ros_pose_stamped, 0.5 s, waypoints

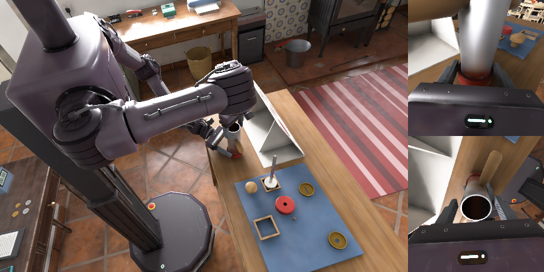R 461 29 947, 0 -1 -100, -89 -45 0, 75. L 457 33 811, 60 -76 -24, -79 -62 0, 70. Base. Camera 237 -579 1703, 10 63 -77, 94 -30 -13
right_pose: {position: {x: 0.4605, y: 0.0286, z: 0.9467}, orientation: {x: 0.852, y: -0.524, z: 0.003, w: 0.002}}
right_gripper: {position: 0.0755}
left_pose: {position: {x: 0.4572, y: 0.0330, z: 0.8110}, orientation: {x: 0.707, y: -0.344, z: 0.556, w: 0.269}}
left_gripper: {position: 0.0698}
base: {forward: 0.0000, left: 0.0000, turn_left: 0.000}

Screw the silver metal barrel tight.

right_pose: {position: {x: 0.4608, y: 0.0292, z: 0.9472}, orientation: {x: 1.000, y: 0.009, z: -0.002, w: 0.002}}
left_pose: {position: {x: 0.4570, y: 0.0338, z: 0.8094}, orientation: {x: 0.709, y: -0.346, z: 0.554, w: 0.267}}
left_gripper: {position: 0.0598}
base: {forward: 0.0001, left: 0.0000, turn_left: 0.000}
